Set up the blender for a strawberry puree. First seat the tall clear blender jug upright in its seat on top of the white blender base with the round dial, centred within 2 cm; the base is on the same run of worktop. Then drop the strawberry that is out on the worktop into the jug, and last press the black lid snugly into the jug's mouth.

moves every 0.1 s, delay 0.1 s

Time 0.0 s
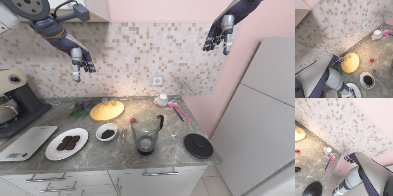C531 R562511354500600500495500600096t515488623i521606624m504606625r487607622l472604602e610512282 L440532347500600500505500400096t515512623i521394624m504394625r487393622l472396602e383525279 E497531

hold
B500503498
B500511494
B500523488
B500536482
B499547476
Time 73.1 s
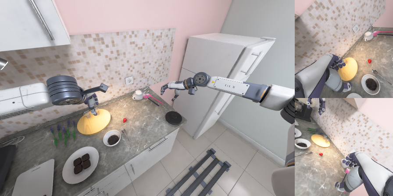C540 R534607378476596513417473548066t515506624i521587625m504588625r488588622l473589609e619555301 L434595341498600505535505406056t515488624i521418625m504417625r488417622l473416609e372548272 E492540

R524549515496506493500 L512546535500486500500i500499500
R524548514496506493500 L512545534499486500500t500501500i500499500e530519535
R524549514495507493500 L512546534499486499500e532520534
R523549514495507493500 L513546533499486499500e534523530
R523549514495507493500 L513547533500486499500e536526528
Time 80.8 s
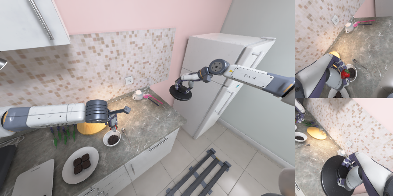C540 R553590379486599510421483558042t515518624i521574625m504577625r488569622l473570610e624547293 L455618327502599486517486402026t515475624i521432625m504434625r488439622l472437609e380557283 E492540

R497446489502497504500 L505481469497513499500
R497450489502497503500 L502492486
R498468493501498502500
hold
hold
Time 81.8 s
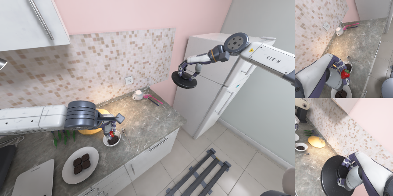C540 R551566373481597512419477554042t515518624i521574625m504577625r488569622l473570610e625543290 L457610314500598482499482402026t515475624i521432625m504434625r488439622l472437609e376553278 E492540

R498499500 B494514503
B491519504
B489523505
B488527506
B486532507
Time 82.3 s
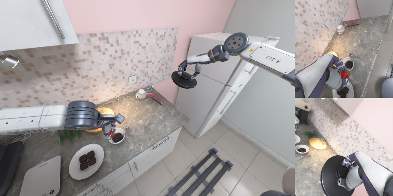C540 R551567373481597512419477554042t515518624i521574625m504577625r488569622l473570610e625543290 L457610314500598482499482402026t515475624i521433625m504434625r488439622l472437609e375553277 E492540

B484536509
B482541509
B481545510
B480549511
B479552512
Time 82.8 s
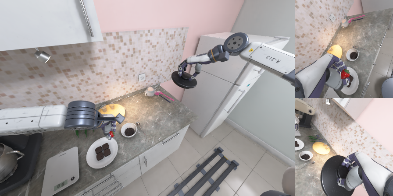C540 R551567373480597512419477554042t515518624i521574625m504577625r488569622l473570610e624543290 L457610314500598482499482402026t515475624i521433625m504434625r488439622l472437609e375553277 E492540

B477556512
B477558512
B477562514
B477564514
B476566514
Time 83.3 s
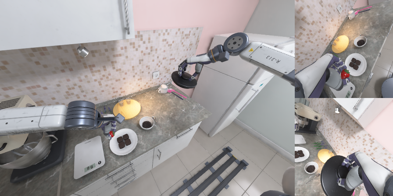C540 R551566374481597512419477554042t515518624i521574625m504577625r488569622l473570610e625543290 L457610314500598482499482402026t515475624i521433625m504434625r488439622l472437609e375553278 E492540

B476569515
B476572516
B476574516
B477574516
B478574516
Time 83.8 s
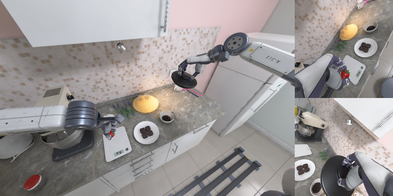C540 R551566374481597512419477554042t515518624i521574625m504577625r488569622l473570610e625543290 L457610314500598482499482402026t515475624i521433625m504434625r488439622l472437609e375553278 E492540

B479575516
B480575515
Lt501495499m500503499 B481574515
B482574515
B483573516
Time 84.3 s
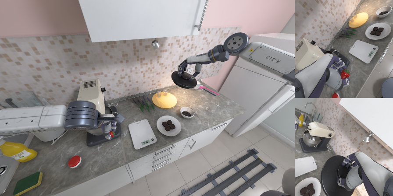C540 R551566374481597512419477554042t515518624i521574625m504577625r488569622l473570610e625543290 L457610314500598482499482402026t515475624i521433625m504434625r488439622l472437609e376553278 E492540

B484572515
B485569514
B486567514
B488564514
B489561513
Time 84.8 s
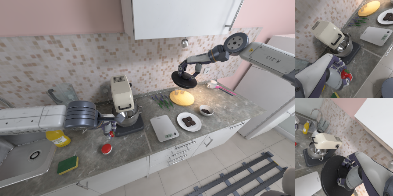C540 R551566374481597512419477554042t515518624i521574625m504577625r488569622l473570610e626543290 L457610314500598482499482402026t515475624i521433625m504434625r488439622l472437609e376553278 E492540

B490559512
B492556511
B492552511
B493548510
B494544509
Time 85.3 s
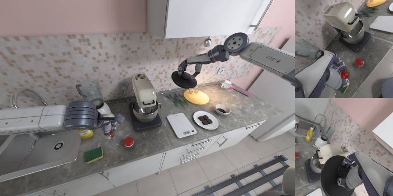C540 R551566374481597512419477554042t515518624i521574625m504577625r488569622l473570610e626543290 L457610314500598482499482402026t515475624i521433625m504434625r488439622l472437609e376553278 E492540

B495539508
B496535508
B497530506
B497525505
B498520504
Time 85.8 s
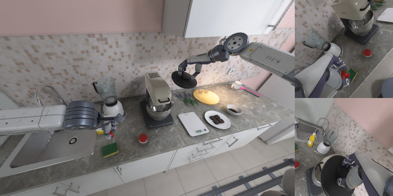C540 R551566374481597512419477554042t515518624i521574625m504577625r488569622l473570610e626543291 L457610314500598482499482402026t515475624i521433625m504434625r488439622l472437609e376553278 E492540

L502499500 B499515504
B499510502
B499505501
hold
Rm502486496r500496499
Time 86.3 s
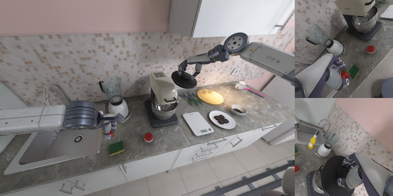C540 R551566374481597512419477554042t515518624i521574625m504577625r488569622l473570610e626543290 L457610314500598482499482402026t515475624i521433625m504434625r488439622l472437609e376553278 E492540

hold
hold
hold
L495491520502501500500
L491482540504502500500
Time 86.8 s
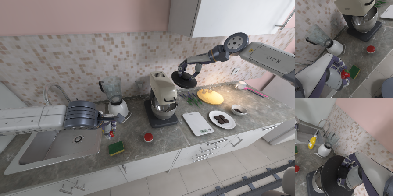C540 R551566374481597512419477554042t514518624i521574625m505577625r487569622l473570610e625543290 L457610314500598482499482402026t515475624i521433625m504434625r488439622l472437609e376553278 E492540

L489476553505503500500
L489476554505503499500e504492503
L489476554506503499500e506490505
L489476553506503500500
L489477552506503500500
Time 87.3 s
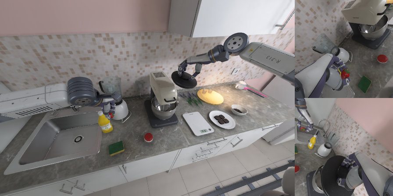C540 R551566374481597512419477554042t514518624i521574625m505577625r487569622l473570610e625543290 L452600337500599489495489401026t515475624i521433625m504434625r488439622l472437609e377550279 E492540

L489478552506503499500
L488481553506503499500
L488483555506503499500e513497514
L488484555506503500500e515496515
L488485555506503499500e517499517
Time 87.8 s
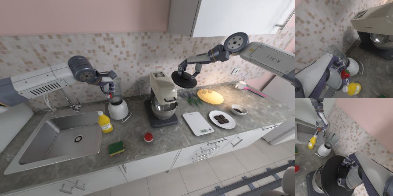C540 R551566374481597512419477554042t514518624i521574625m505577625r487569622l473570610e625543290 L446589364500600499489499401026t515475624i521433625m504434625r488439622l472437609e382548285 E492540

L488487555506503499500e519501518
L487488555506503499500
L487488556507503500500
Rt504538487 L488490555506502499500
L490496548505502499500
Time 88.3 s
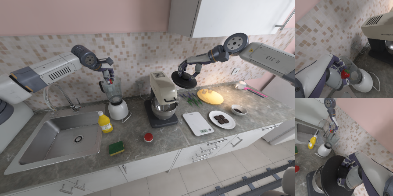C540 R551566374481597512419477554042t514518624i521574625m505577625r487569622l473570610e625543290 L440583392502600508484508402026t515475624i521433625m504434625r488439622l472437609e392549294 E492540

L492505538504502499500
L495520522503501500500
L498532508e502514502
L499539501t499494499e497516500
L499537499501500500500t499496499m500502499e495515498
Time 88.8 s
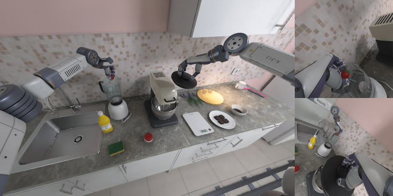C540 R551567373481597512419477554042t515518624i521574625m505577625r487569622l473570610e625543290 L436588408503599513481513403026t515475624i521433625m504434625r488439622l472437609e402553301 E492540

L500524499t500499500i500501500m500501500e497512500
L500510500t501501500i500499500m500499500r500499500l500499500e499504500
L501501500t501503500i500496500m500496500r500496500l500496500e500502501
Lt500505500i500495500m500494500r500494500l500494500
Lt500507500i500492500m500491500r500490500l500487500
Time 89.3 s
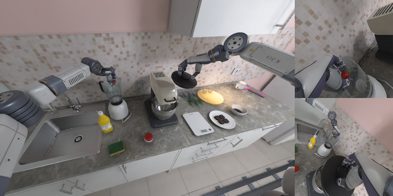C540 R551566374481597512419477554042t515518624i521574625m505577625r487569622l473570610e625543290 L436598408503599514481514403030t515477624i521431625m504433625r488437622l472435609e401558301 E492540

Lt500505500r500489500l500488500
Li500497500r500490500
hold
Lr500498500
hold
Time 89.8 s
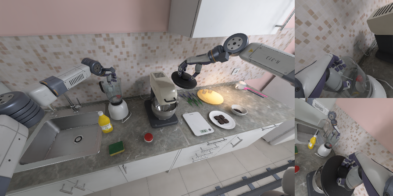C540 R551567374481597512419477554042t515518624i521574625m505577625r487569622l473570610e625543290 L436599408503599514481514403044t515483624i521424625m504424625r488423622l472421609e401558301 E492540

hold
L500478500
L501458499
L502448494501501500500
R500498498 L501459484501503500500e488481491
R494489491500498499500 L499472468502506500500e470487479
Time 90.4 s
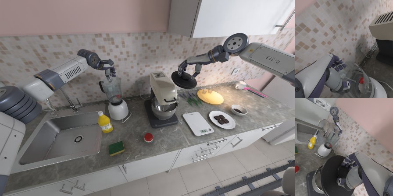C540 R551567373481597512419477554042t515518624i521574625m505577625r487569622l473570610e625543290 L437586407503599514481514403044t515483624i521424625m504424625r488423622l472421609e401553301 E492540

R487480485499497498500 L498486453502509499500e458497470
R487482487 L497494445503510499500e453503462
R493492493500499499500 L497495443503510498500e458504462
L500494443503511498500e463504462
L503494447502510499500e469504464
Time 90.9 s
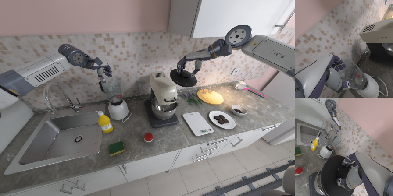C540 R548561369482598511417479552042t515518624i521574625m505577625r487569622l473570610e625541291 L437577387506598519468520407044t515483624i521424625m504424625r488423622l472421609e384551287 E492540

L503496465501507499500e481502476
hold
R500500501m499486497r501496499
hold
L500501501
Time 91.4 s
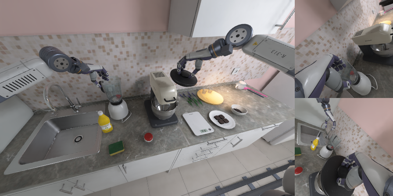C540 R548561369482598511417479551042t515518624i521574625m505577625r487569622l473570610e624541291 L437575372509598520460522411044t515483624i521424625m504424625r488423622l472421609e375551276 E492540

hold
hold
R501499498 L501499499
hold
L500500500
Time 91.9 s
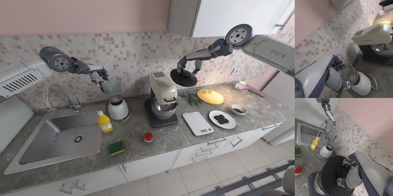C540 R548561369482598511417479551042t515518624i521574625m503576625r487568622l473570610e624541291 L437575372509598520460522411044t515483624i521424625m504424625r488423622l472421609e375551276 E492540

hold
hold
hold
B500501504
Rt502538487m501486496 B499506515
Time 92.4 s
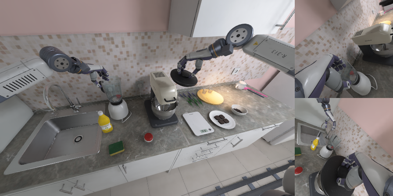C540 R548561369482598511417479551042t516518624i521574625m503576625r487568622l473570610e625541290 L437575372509598520460522411044t515483624i521424625m504424625r488423622l472421609e375551276 E492540

B499514530
B499522546
B498527559
B499531568
R496498498500500499500 B501534573
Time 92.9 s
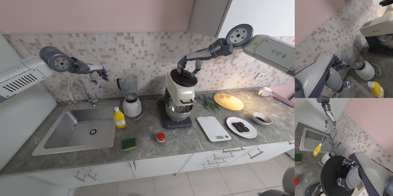C540 R548561369482598511417479551042t515518624i521574625m504576625r488568622l473570610e628541287 L437575372509598520460522411044t515483624i521424625m504424625r488423622l472421609e377551279 E492540

B503534572
B505531568
B505526560
B504520548
R503500499t501538487 B504514533
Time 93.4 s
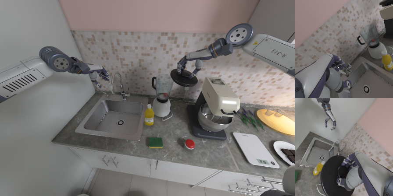C540 R548561369483598511417480551042t515518624i521574625m504576625r488568622l473570610e628540288 L438575372510598520460522411044t515483624i521424625m504424625r488423622l472421609e378551278 E492540

B503507516
hold
hold
hold
hold
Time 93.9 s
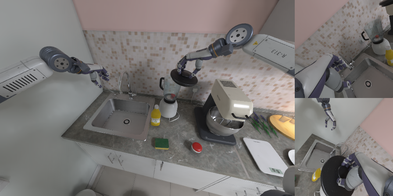C540 R548561369482598511417479552042t515518624i521574625m504576625r488569622l473570610e624540290 L437575372509598520460522411044t515483624i521424625m504424625r488423622l472421609e374551276 E492540

hold
hold
hold
hold
hold
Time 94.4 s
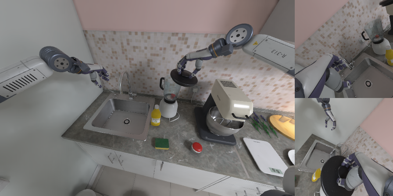C540 R548561369483598511417479551042t515518624i521574625m504576625r488569622l473570610e625540290 L438575372509598520460522411044t515483624i521424625m504424625r488423622l472421609e375551276 E492540

hold
R499505522498504498500
R498511545497508496500
R497516559496510494500
R498518561496511494500
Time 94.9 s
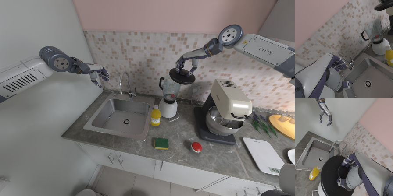C540 R548563380486599509420483557042t515518624i521574625m504576625r488569622l473570610e620539296 L437575372509598520460522411044t515483624i521424625m504424625r488423622l472421609e375551277 E492540

R497520559495511494500
R496523555495512494500
R494525554495512494500
R494525551496512494500
R495518534497508496500
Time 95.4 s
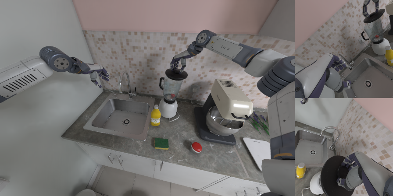C540 R546574407497600501431497573042t515518624i521574625m504576625r488569622l473570610e599537314 L437575372509598520460522411044t515483624i521424625m504424625r488423622l472421609e374551276 E492540

R497508515
hold
hold
hold
hold
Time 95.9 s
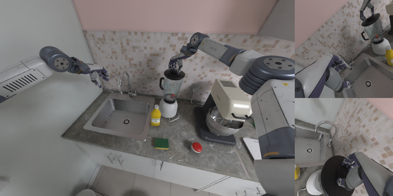C540 R546577413500600500435500576042t514518624i521574625m504576625r488569622l473570610e589539320 L437575372509598520460522411044t515483624i521424625m504424625r488423622l472421609e374551276 E492540

hold
R498501503
hold
R499500500
hold
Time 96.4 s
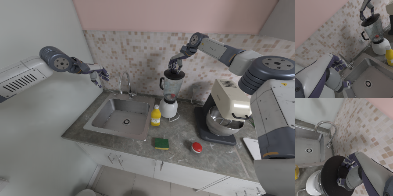C540 R546577414500600500435500576042t514518624i521574625m504576625r488569622l473570610e589539320 L437575372509598520460522411044t515483624i521424625m504424625r488423622l472421609e375551276 E492540

hold
hold
R501508501
R502515500
R502518500
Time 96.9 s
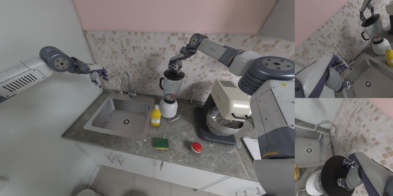C540 R546579414500600500435500576042t514518624i521574625m504576625r488569622l473570610e589539320 L437575372509598520460522411044t515483624i521424625m504424625r488423622l472421609e375551276 E492540

R501514500
R501513500
R500513500
R500515501
R500520502
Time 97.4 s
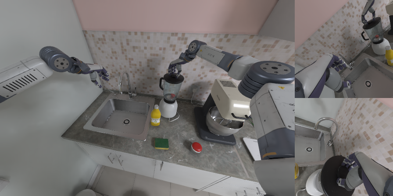C540 R546585414499600500435499576042t514518624i521573625m504576625r488568622l473570610e590543320 L437575372509598520460522411044t515483624i521424625m504424625r488423622l472421609e375551276 E492540

R501526503
R501528505
R501529505t505540487i499478494m501488497r500495499
R501527504
R501516503
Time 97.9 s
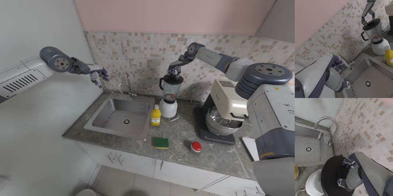C539 R546587416499600501436499577042t514517624i521573625m504576625r487568622l473570610e589544323 L437575372509597520460522411044t515483624i521424625m504424625r488423622l472421609e375551279 E492540

R501506501
R501503501
hold
hold
hold
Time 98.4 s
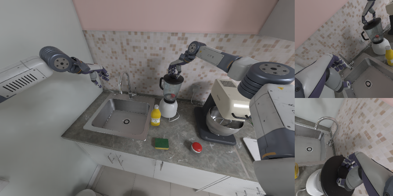C540 R546587414499600500435500576042t515518624i521573625m504576625r487568622l473570610e590543320 L437575372509598520460522411044t515483624i521424625m504424625r488423622l472421609e375551276 E492540

hold
Rt501521496i500488498m500494499r500498500
R501500500t499500500i500499500m500499500r500499500
R501487499t500498500i500502500m500502500r500502500l500502500
R504473498t500497500i500504500m500504500r500504500l500505500e499485496
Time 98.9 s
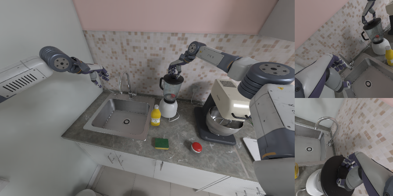C540 R546587414500600500435500576045t515516624i521574626m504577626r487568622l473570610e591543320 L437575372509598520460522411044t515483624i521424625m504424625r488423622l472421609e375551276 E492540

R514468492t500490500i500510500m500510500r500514500l500516500e509482491
R526476484t500487500i500514500m500513500r500520500l500517499
R537487478t500491500m500508500
R543491477500500500500r501508499
R546494477i500501500
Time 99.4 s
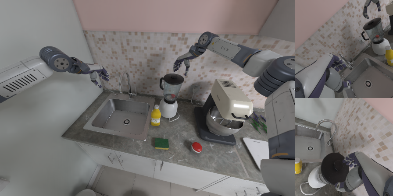C540 R557576408500600500435500576071t515504624i521589626m504590626r487589622l473589609e598538316 L437575372509598520460522411044t515483624i521424625m504424625r488423622l472421609e375551276 E492540

R545494477
R543494476t500501500
R540493477
R527495484
hold
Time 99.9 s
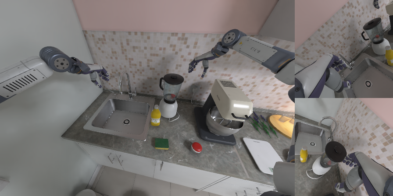C540 R577573397500600500435500576071t515504624i521589626m504589626r488589621l473589609e614539303 L437575372509598520460522411044t515483624i521424625m504424625r488423622l472421609e375551276 E492540

hold
hold
hold
hold
R501500499
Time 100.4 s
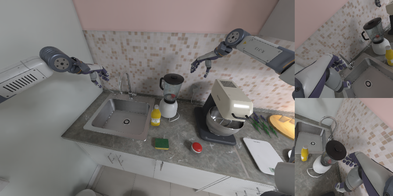C540 R579572396500600500435500576070t515504624i521589626m504589626r488589621l473589609e616539301 L437575372509598520460522411044t515483624i521424625m504424625r488423622l472421609e375551276 E492540

hold
hold
hold
hold
hold
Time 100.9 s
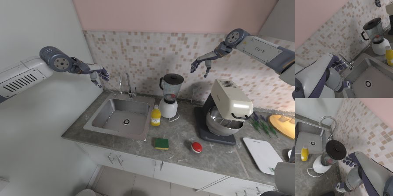C540 R579572396500600500435500576070t515504624i521589626m504589626r488589621l473589609e615539301 L437575372509598520460522411044t515483624i521424625m504424625r488423622l472421609e375551276 E492540

hold
hold
hold
hold
hold
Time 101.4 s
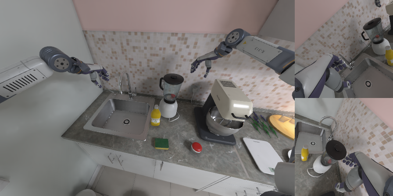C540 R579572396500600500435500576070t515504624i521589626m504589626r488589621l473589609e615539301 L437575372509598520460522411044t515483624i521424625m504424625r488423622l472421609e375551276 E492540

done
